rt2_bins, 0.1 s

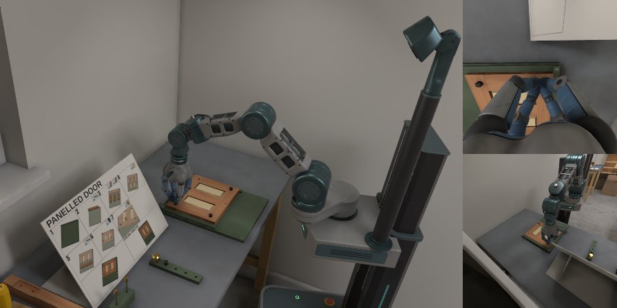R 645 -3 874, 3 1 -100, 45 -89 1, 4, tips 0 -11 159, 11 0 160, 0 12 160, -11 0 159. Base. Camera 417 1280 1850, 3 -86 -51, -99 -9 10

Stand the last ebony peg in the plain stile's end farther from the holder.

0 124 147 132 133 113 129 219 128 125 128 131 128 128 128 131 128 125 128 128 128 128 128
